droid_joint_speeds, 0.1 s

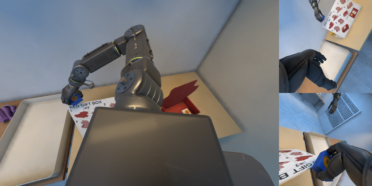R joints 52 88 -71 117 91 -31 -33, 448 -323 1090, 20 -5 -98, 60 80 8, 53, tips 13 6 104, 17 71 105, 4 71 105, -10 72 102, -23 67 92. L joints 55 38 -42 77 84 -77 -67, 601 200 1122, 24 2 -97, -6 100 1, 67, tips 13 1 104, 18 -79 105, 3 -79 105, -11 -80 102, -23 -79 90. Torso joints 903. Base. Head -85 55. Camera 60 -73 1562, 5 -57 -82, -100 -9 0

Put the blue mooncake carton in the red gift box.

[-0.03, -0.09, 0.03, 0.23, 0.25, -0.19, -0.57, 0.52, 0.000, 0.000, 0.000, 0.000, 0.000, 0.000, 0.000, 0.000, 0.000, 0.000, 0.000, 0.000, 0.000, 0.000, 0.000, 0.00, 0.00, 0.00, 0.00, 0.00, 0.00, 0.00, 0.16, 0.000, 0.000, 0.000, 0.000, 0.000, 0.000, 0.000, 0.000, 0.000, 0.000, 0.000, 0.000, 0.000, 0.000, 0.000, 0.000, 0.000, 0.000, 0.00, 0.00, 0.00]
